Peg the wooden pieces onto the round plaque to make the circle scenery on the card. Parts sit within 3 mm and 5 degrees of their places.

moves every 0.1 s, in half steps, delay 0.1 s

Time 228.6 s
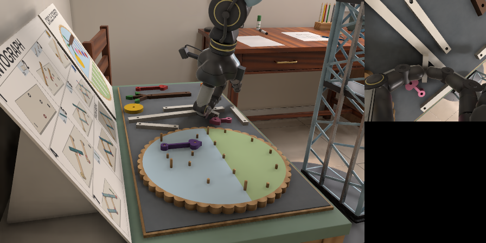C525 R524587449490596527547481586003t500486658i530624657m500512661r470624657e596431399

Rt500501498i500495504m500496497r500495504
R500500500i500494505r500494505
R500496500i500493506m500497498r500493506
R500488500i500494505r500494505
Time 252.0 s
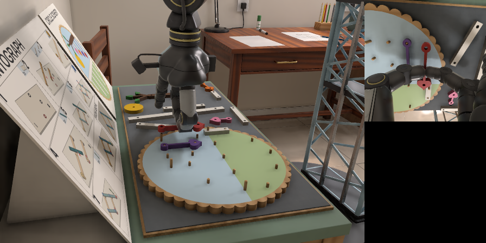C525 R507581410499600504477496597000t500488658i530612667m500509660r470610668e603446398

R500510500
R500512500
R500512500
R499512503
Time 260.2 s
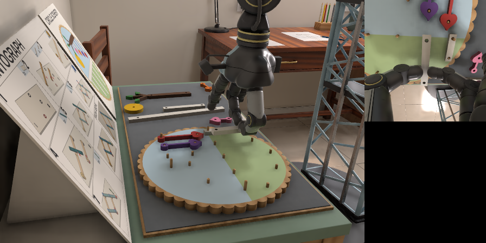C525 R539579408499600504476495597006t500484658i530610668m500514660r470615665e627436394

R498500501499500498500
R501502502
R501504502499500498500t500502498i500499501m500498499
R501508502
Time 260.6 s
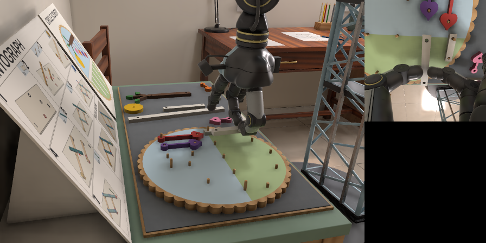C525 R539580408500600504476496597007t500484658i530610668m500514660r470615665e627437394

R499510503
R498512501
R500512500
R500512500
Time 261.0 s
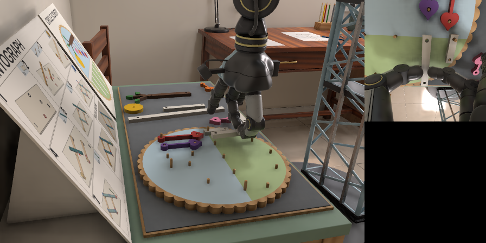C525 R538582408500600504476496597007t500484657i530609669m500514660r470615665e626438394

R500510500
R501510502
R501512502
R501512502
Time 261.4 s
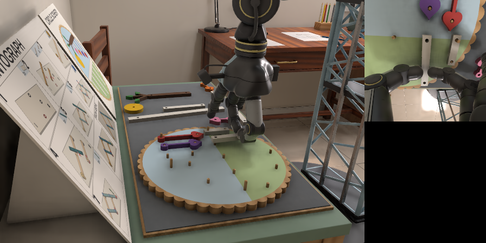C525 R539585408500600504477496597007t500484657i530609669m500514660r470615665e625439394

R500510500
R500508500
hold
hold
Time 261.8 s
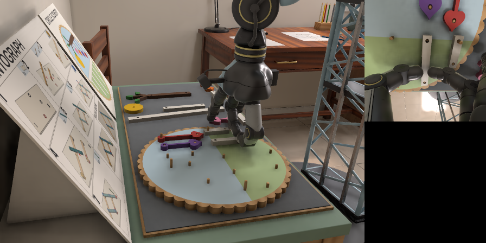C525 R539587408500600504477496597007t500484657i530609669m500514660r470615665e625441394

R500500500
Rt500501500m500499500
Rt500499500m500501500r500501500
hold
hold
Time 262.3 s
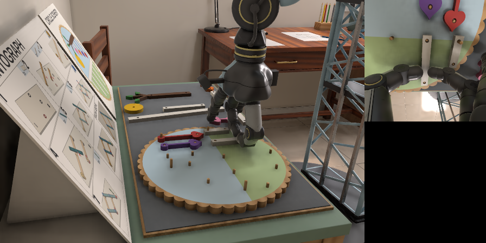C525 R539587408500600504477496597007t500484657i530609669m500514660r470615665e625441394

Rt500498500i500504497m500502500r500503498
Ri500509493r500506495
R499488503i500512491r500507495
R498470505t500501501i500512490m500499500r500507494
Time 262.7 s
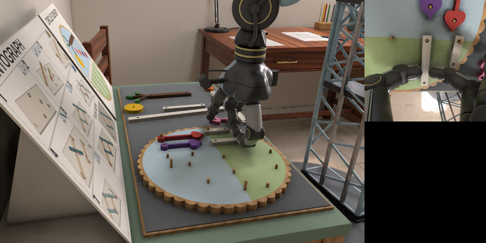C525 R539587408500600504476496597011t500482657i530614665m500516660r470619662e625441394

R497448520495506503500t500501500i500508494m500498499r500504496e514462497
R496432539490514508500t500502499i500499501m500496498r500499501
R496430555483520511500t500502500i500502498m500498500r500501499
R495440569477526515500t500501499i500499500m500498499r500499500
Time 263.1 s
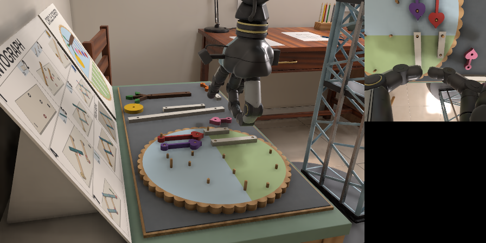C525 R538575414496600499483501599007t500483657i530623659m500514659r470623658e627434394

R494452579477532515500t500501500i500496503r500497502e498476501
R492460585478534514500t500499500i500502498m500501500r500502498
R491470587484534509500t500501500i500500501m500498500r500503497
R492476592489536504500i500496503r500503498
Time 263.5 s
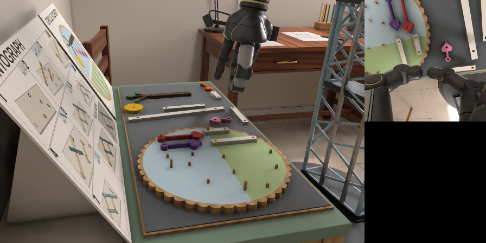C525 R536565430483597485505516599006t500484657i530622659m500513659r470619662e626427394

R490480593493538499500i500493506r500499501
R489484595496538497500i500503498m500501501r500505496
R488490594497538495500m500502501r500505495
R488494594497538495500t500500501
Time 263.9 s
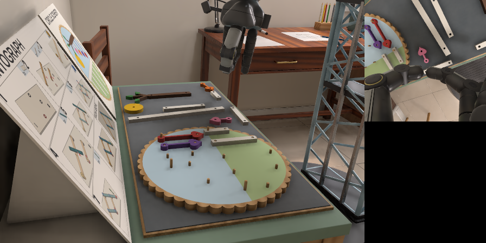C525 R534561450479597485532521592004t500485657i530620661m500512659r470621661e615425395

R488498594498538497500r500504496e426508516
R489504595500538496500r500503497e424516519
R491510594500538496500r500503497e419514522
R489512595499538494500e407514531
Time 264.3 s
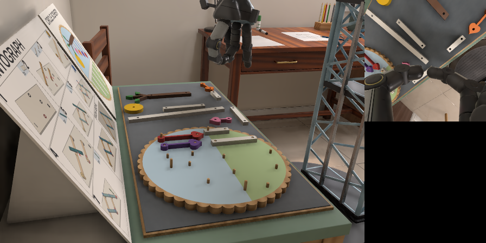C525 R531561470479597489558521579005t500484658i530624657m500513660r470620661e599426398

R488516594501536490500r500503497
R488522589505536484500r500503497
R487530583507534476500r500503497
R486536578507534471500r500503497
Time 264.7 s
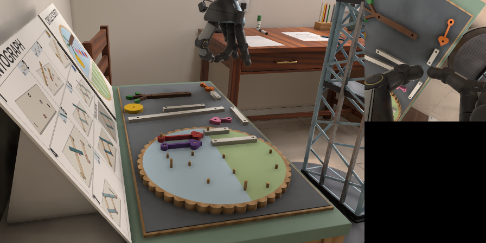C525 R529565490486599496579514560005t500485658i530624657m500513660r470617663e578428406

R487548571508530473500
R490560560508524477500r500505496
R495558540506514485500e453546535
R497544520
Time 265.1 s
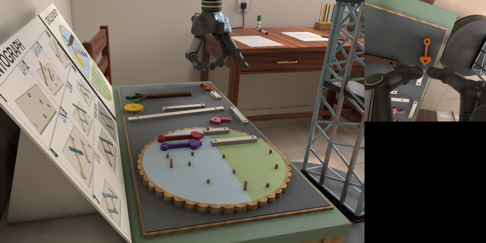C525 R526576504503600501590496543005t500485658i530624657m500513660r470617664e556431419

R501526506r500505496
R500510500r500505496
hold
R500500500
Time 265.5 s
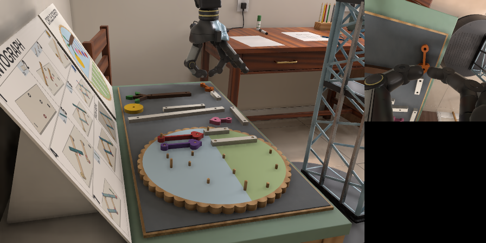C525 R526581505504600502590495543005t500485658i530624657m500513660r470623658e553437422

Rr500502498
R501510502500502500500
R499520503500504500500
R499528503
R498530501
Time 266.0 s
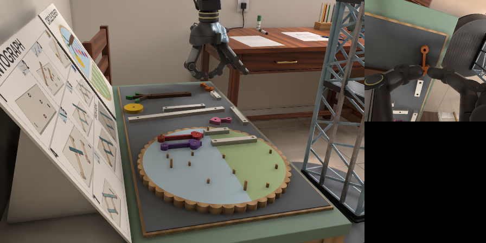C525 R526583505505600502591495541005t500485658i530624657m500513660r470623659e552438422

R498526501
R498520501
R500512500
R500508500
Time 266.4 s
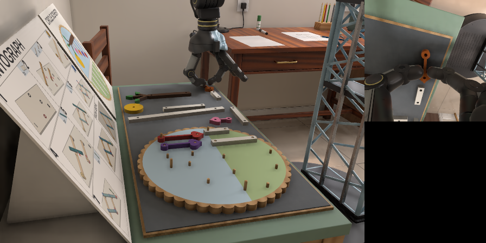C525 R526589506505600502591495541005t500485658i530624657m500513660r470623659e552442424

hold
hold
Rt500501499r500502498
Rt500504499m500496500
Rt500505499m500495500
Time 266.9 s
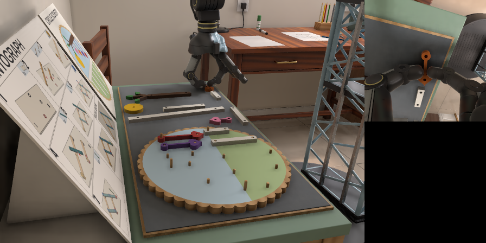C525 R526590506504600502591495541005t500485658i530624657m500513660r470623659e552443424

Rt500505500
Rt500504500m500496500
R501498502t500500499i500499501m500498499r500502498
R501494502i500494505m500497498r500499501
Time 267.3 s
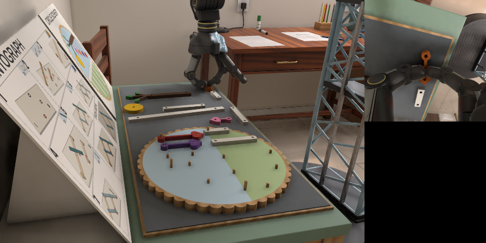C525 R526590506504600502591495541000t500489658i530624657m500510661r470622659e552443424

R500488500t500501499i500493506m500495498r500497502
R502482499t500502499i500492506m500496498r500496503
R502478499i500493506
R500474500i500493505r500494504
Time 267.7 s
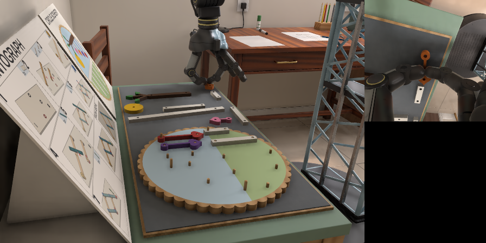C525 R526587506504600502591495541000t500488658i530617663m500509660r470618662e552441423

R498480501r500494505
Ri500499500r500493505
R500498500i500498501
Rr500500499
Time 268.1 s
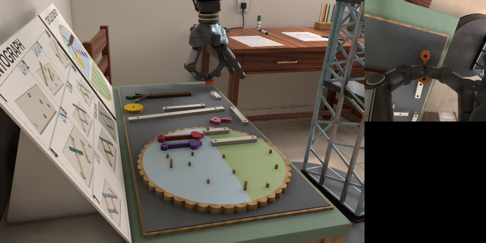C525 R526584506504600502591495541000t500488658i530612667m500509660r470612667e552438423

Rr500499500
R500490496i500498501e508496493
R498476488499500503500
R496468468498492508500
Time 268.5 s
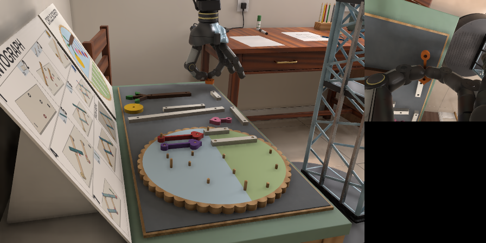C525 R526582505504600502591495541000t500488658i530609668m500509660r470610668e552438422

R493466447495482516500
R491470430495474524500
R490476421494470526500
R489482419493470524500e595514445
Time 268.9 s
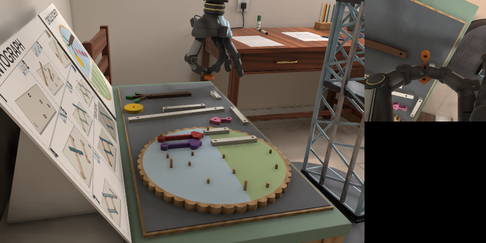C525 R524575493491600498584508554000t500488658i530609668m500509660r470610668e563432414

R487486418495470524500e595514449
R486488414496468518500e587508459
R484490410496468514500
R483490409499468510500
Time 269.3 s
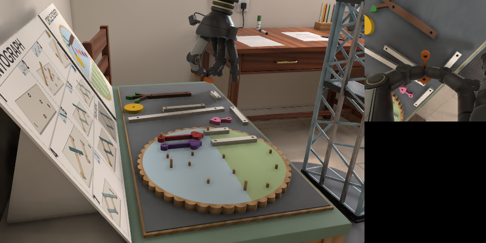C525 R521572475478597491567521571000t500488658i530609668m500509660r470610668e582434404

R484494410501468506500
R483494409501468506500
R483496409501468506500
R483498409501468506500
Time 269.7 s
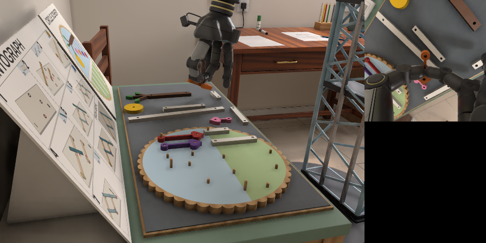C525 R518571455476596486547524585000t500488658i530609668m500509660r470610668e595433399

R485498408503470505500
R483500409503470505500
R483500409501468506500
R484504410503468505500
